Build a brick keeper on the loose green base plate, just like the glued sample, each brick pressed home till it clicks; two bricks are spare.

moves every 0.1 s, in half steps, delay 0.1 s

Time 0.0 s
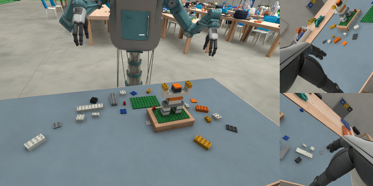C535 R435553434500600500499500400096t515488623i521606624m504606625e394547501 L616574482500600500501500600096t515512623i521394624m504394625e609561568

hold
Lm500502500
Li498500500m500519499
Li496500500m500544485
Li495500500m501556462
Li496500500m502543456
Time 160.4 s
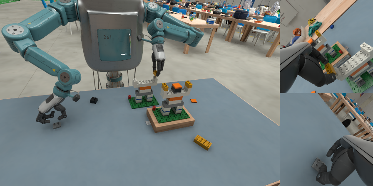C535 R413625364500600500413500451017t517525607i517569608m506544574e376549409 L527585419500600500471500596014t515474624i515433625m507456563e584552476

L500510500
L502510501
L502510501
L500508500
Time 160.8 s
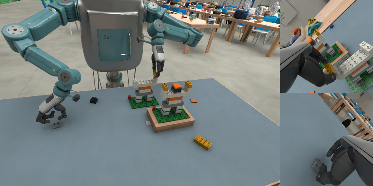C535 R413625364500600500413500451017t517525607i517569608m506544574e376549409 L527587419500600500471500596014t515474624i515433625m507456563e584553476

L500506500
L500504500
L500504500
L500504500
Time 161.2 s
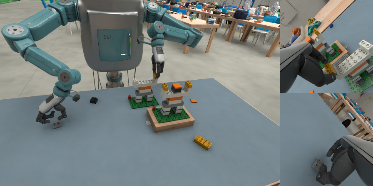C535 R413625364500600500413500451017t517525607i517569608m506544574e376549409 L527589419500600500471500596014t515474624i515433625m507456563e584554477

L500506500
hold
L500506500
L500508500
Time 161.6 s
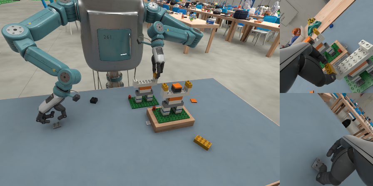C535 R413625364500600500413500451017t517525607i517569608m506544574e376549409 L527589419500600499471500596014t515474624i515433625m507456563e584554477

L500510500
L500508500
L500508500
hold
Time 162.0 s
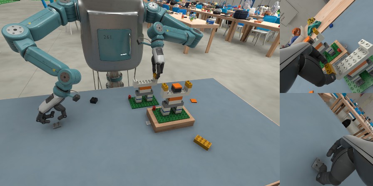C535 R413625364500600500413500451017t517525607i517569608m506544574e376549409 L527590419500600499471501596014t515474624i515433625m507456563e584554477

L500510500
L500512500
L500500500500500500500
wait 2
L500502500
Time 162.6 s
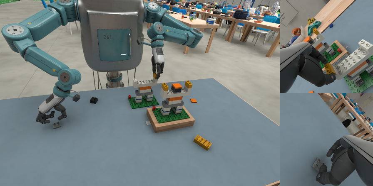C535 R413625364500600500413500451017t517525607i517569608m506544574e376549409 L527589419500600499471501596014t515474624i515433625m507456563e584554477

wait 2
R502510501 L500500500t502484496i502516496
R501520503 L500500500503500499500t501494499i501506499
R501528503 L500500500t500501500i500499500
R502530501t500503500i500497500 L500500500500500500500t500501500
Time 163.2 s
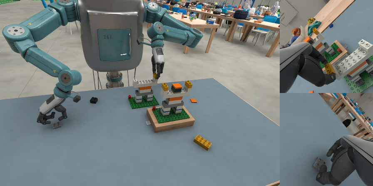C535 R413628364500600500413500451017t517525607i517569608m506544574e377551409 L527589419500600500471500596015t515474624i515432625m507456563e584554477

R502522501t501505500i501495500 Lt500502500i500499500
R500510500 L500498500t500502500i500498500
Rt500503500i500495500 L500492500t500504500i500496500m500500501
Ri500495500 L500482500t500504500i500495500m500501505
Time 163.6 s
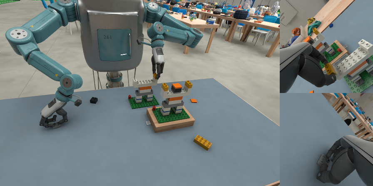C535 R413631364500600500413500451010t518529607i518565608m506544574e378553409 L527589419500600500471500596019t515477624i515430625m507456563e584554477

Rt500501500i500495500 L500472500m500502507
Rt500502500i501495500 L500468500m500501507
Rt500500499i500498499 L500472500m500500506
Rt500503498i501496498m500500497 L500480500
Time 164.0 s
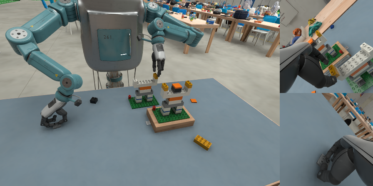C535 R413631364500600500413500451008t517530607i518561609m506544574e378553409 L527583419500600500471500596024t515480624i515426625m507457571e584552475

Rt500506496i501494496 Lm500499503
Rm500500497
Rt501508496i502492496m500500497
Rt501507497m500500497
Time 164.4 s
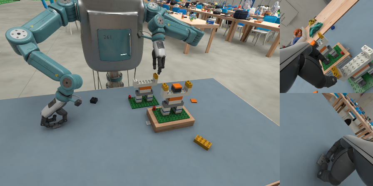C535 R413631364500600500413500451008t518530606i518562608m506544571e378553409 L527582419500600500471500596024t515480624i515425625m507456574e584551475

R500500500m500500497 L502498501
R500490500 L514492504500504500500
R502478501500496500500i501491496m500500497 L528486510500512500500
R511462505500490500500 L546478518500518500500
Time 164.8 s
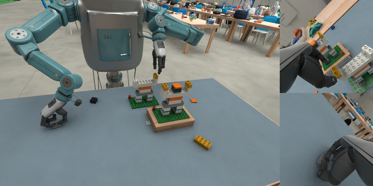C535 R413630364500600500413500450008t518530607i519562608m506544568e377552409 L529580419500600500473500596024t515480624i515425625m507456574e587549478

R523450512500484500500 L561470525500524500500
R545440522500476500500m500500497e497470492 L576464531500530500500
R563438530500470500500e508470488 L587462536500534500500
R576442536500468500500e520476485 L582466532500530500500
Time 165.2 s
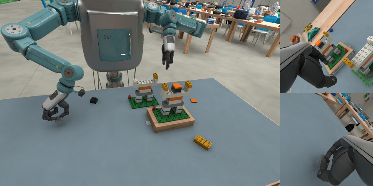C535 R420619368500600499421500438008t518530607i518562609m506544565e377546408 L543574425500600500492500600024t515480624i515425625m507456574e595537502

R579448539502468501500m500501499e529482484 L567472526500526500500
R582452541502466501500e536484483 L547484517502518501500
R585456540500466500500e545486483 L530496511500512500500
R586460543500468500500e549488483 L515500507
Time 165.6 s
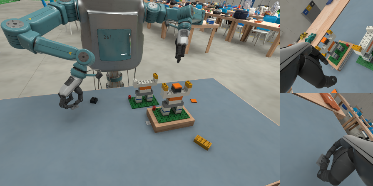C535 R437608377500600500439500421008t518530607i518562609m506545563e384543404 L556569430500600500509500600024t515480624i515425625m507456574e596529517

R587460541500468500500e553486484 L505500502
R586464543502468501500e557486486
R588464543502468501500e563480486
R590468544501466498500e567468488
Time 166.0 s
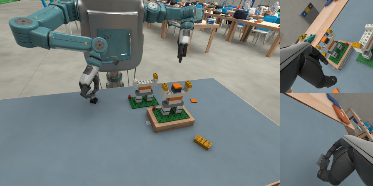C535 R456600386500600500459500409008t518530607i518562609m506545563e397539401 L557569431500600500511500599024t515480624i515425625m507456574e596529518

R589468542501466498500e569464491
R588470543500468500500e570474496
R590472544500468500500e574484502
R592476545500468500500e567488506
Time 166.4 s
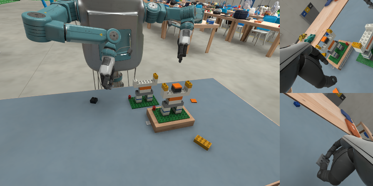C535 R475593395500600499482499402008t518530607i518562609m506545563e412533401 L557569431500600500510500599024t515480624i515425625m507456574e596529518

R591478542501466498500e568488510
R591480542501466498500e569488513
R592482545500468500500e570490516
R593488546500468500500e569492522
